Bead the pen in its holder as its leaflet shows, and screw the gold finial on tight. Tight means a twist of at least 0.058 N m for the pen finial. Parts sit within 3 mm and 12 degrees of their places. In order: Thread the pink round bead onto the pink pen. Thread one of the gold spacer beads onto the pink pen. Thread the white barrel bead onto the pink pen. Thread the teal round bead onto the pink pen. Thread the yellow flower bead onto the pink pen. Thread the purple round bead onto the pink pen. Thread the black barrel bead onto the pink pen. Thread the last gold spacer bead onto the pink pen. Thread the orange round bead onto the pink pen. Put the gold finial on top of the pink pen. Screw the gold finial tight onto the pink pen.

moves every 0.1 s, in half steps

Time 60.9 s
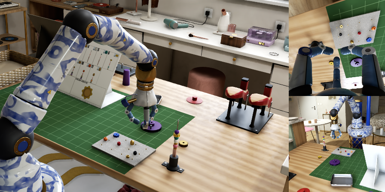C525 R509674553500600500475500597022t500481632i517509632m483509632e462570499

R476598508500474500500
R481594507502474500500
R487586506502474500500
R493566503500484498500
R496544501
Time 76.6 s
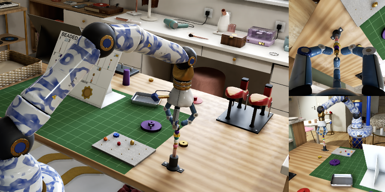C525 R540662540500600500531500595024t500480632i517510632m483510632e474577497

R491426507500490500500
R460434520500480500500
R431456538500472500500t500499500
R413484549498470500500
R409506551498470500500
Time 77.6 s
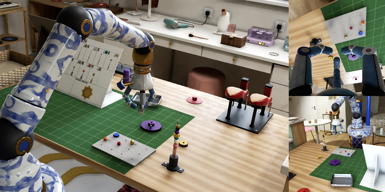C525 R504660560500600500482500598024t500479632i518510632m483510632e458568500

R427568541500470500500
R429568540500470500500
R429566540502470500500
R427570537502468502500
R429572538500468500500
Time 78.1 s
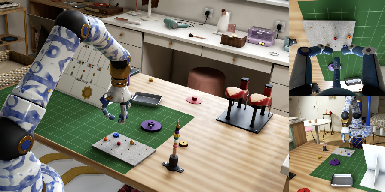C525 R485679571500600500454500589024t500479632i518510632m483510632e455574509

R442576532500470500500
R454576525502474500500
R474562514502484500500
R489542506
R498520502
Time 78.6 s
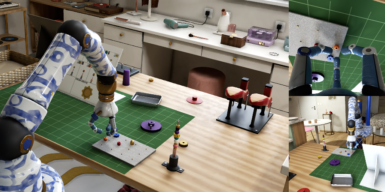C525 R475696576500600500438500579024t500479632i518510632m483510632e454582517

R500506500
R500500498
hold
hold
R500510498
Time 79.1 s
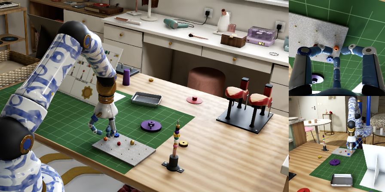C525 R474698576500600500439500579024t500479632i518510632m483510632e454583518

R502522498
R502530498
R502528500t500503500i498499500m502499500
R500522498t500505500i496498500m504498500
R500512500t500505500i496498500
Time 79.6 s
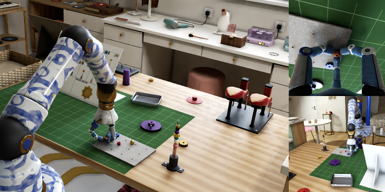C525 R475705576500600500439500579018t500483632i515509633m485508632e456586520

Rt500504500i496498500m504498500
Rt500504500i496498500m504498500
Rt500499500i498499500m500500501
Rt500500499i498499498m502499498
Rt500503497i495497496m505497496
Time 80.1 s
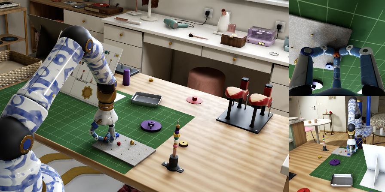C525 R475705576500600500439500579014t500485632i513507632m487507632e456587520

Rt500505497i494496495m507496495
hold
R500492500
R500482498
R505460495e492476489
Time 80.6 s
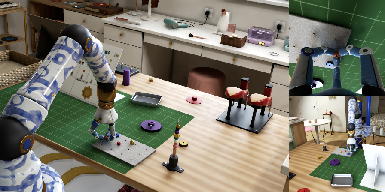C525 R475702576500600500439500579012t500486632i512507631m488507632e455586519

R515440492500502500500
R535426481500516500500
R555418470500530500500
R566418464500536502500
R571422460498536502500
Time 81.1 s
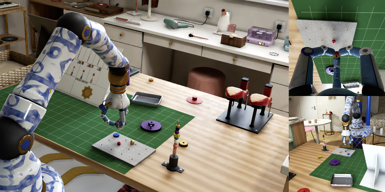C525 R487682569500600501457499590012t500486632i512507631m488507632e456575510

R575426459498536500500
R575426459500538500500
R573426459500538500500
R573426461498536500500
R577432457498536500500
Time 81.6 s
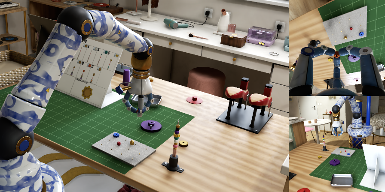C525 R507661558500600500490500600012t500486632i512506631m488507632e458569501

R582440454500536500500
R586452453500536500500
R591464449500536500500
R593482450500538500500
R589494451498534500500
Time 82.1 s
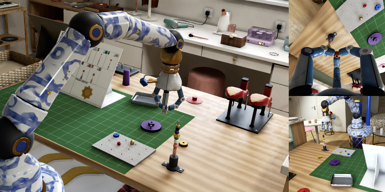C525 R531652544500600500525500597012t500486632i512506631m488507632e467571497

R569502462498522500500
R544506476i495497497m505496496
R522504487
hold
hold
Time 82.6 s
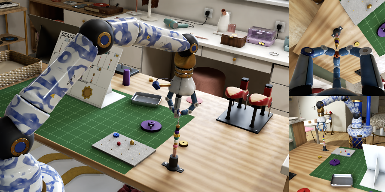C525 R540652540500600500531500595012t500486632i512506631m488506631e473575496

hold
hold
R502510500
R502520500
R502520498
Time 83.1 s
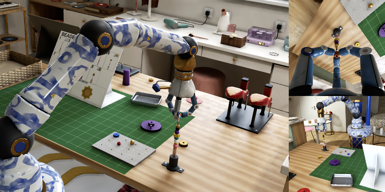C525 R540655540500600500531500595012t500486632i512506631m488506631e473576497

R500516498
R498514500
R500514500
R500514500
R500516500
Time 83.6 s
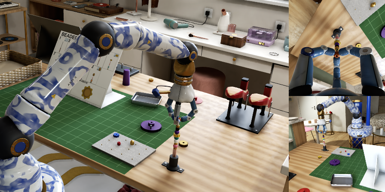C525 R540659540500600500531500595012t500486632i512506631m488506631e474576497

R500516502
R500514500
R500508500
hold
hold
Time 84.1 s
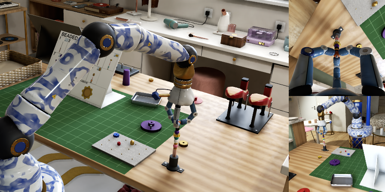C525 R540662540500600500531500595012t500486632i512506631m488506631e474577497

hold
hold
Rt500503498i497498498m503498498
R500502500t500501500i499500500m501500500
Rt500499500i501500500m499500500
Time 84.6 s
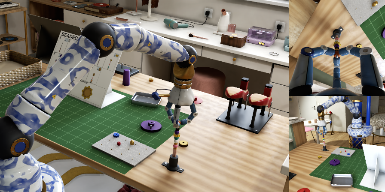C525 R540662540500600500531500595013t500485632i513507632m488507632e474577497

Rt500498500i501501500m499500500
Rt500498499i502501499m498501499
R500496500t500497500i502501500
R500484500i502501500m498501500
R498470500500498500500i502501501m498502501
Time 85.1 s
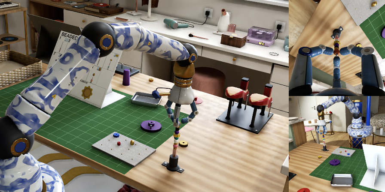C525 R540660540500600500531500595019t500481632i515508632m485508631e474577497

R489446506500494500500t500499500i502501501m498502501
R477432519500490500500i502501501
R451448541500484500500t500499500
R428476562500480500500
R419508568500480502500i500501500
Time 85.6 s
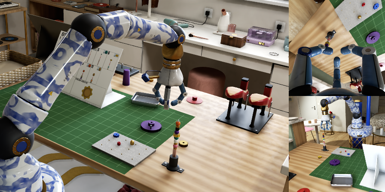C525 R528649550501600500518500598023t500480632i517509633m484510632e468572498

R421534563500480502500m499500501
R433560556500480500500
R439576551500480500500
R447586544500480500500
R454590537502478500500
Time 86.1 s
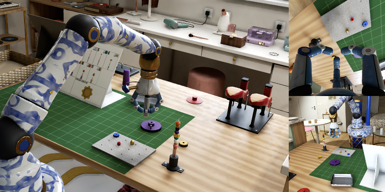C525 R511667564500600499499501600023t500480632i517510633m483510633e463575505

R456594534502478500500
R459596532500480500500
R465596529500480500500
R472594522502482500500
R484574514502488500500
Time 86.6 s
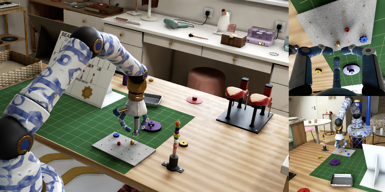C525 R502693571500600499481501598023t500480632i517510633m483510633e464585515

R493548505
R498522500
R500506500
R500500500500498500500
hold
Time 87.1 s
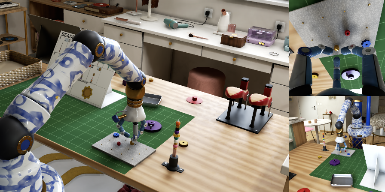C525 R501697572500600500479500598023t500480632i517510633m483510633e465589517

hold
R500510498500496500500
R500520498500494500500
R500528500
R500528500t500503501i498498500m503499500
